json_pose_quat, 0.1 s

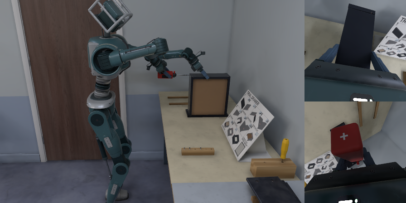R 432 128 305, 67 25 -70, 0 94 34, 42. L 688 101 304, 66 -1 -75, -2 -100 0, 95. Base. Camera 283 -1734 829, 1 93 -36, 100 -2 -1
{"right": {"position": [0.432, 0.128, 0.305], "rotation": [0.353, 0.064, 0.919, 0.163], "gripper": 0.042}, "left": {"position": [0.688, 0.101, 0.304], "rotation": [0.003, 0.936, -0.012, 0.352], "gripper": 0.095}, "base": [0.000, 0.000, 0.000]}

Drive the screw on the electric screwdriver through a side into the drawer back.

{"right": {"position": [0.441, 0.127, 0.308], "rotation": [0.363, 0.070, 0.914, 0.164], "gripper": 0.032}, "left": {"position": [0.684, 0.100, 0.304], "rotation": [0.005, 0.937, -0.006, 0.350], "gripper": 0.085}}
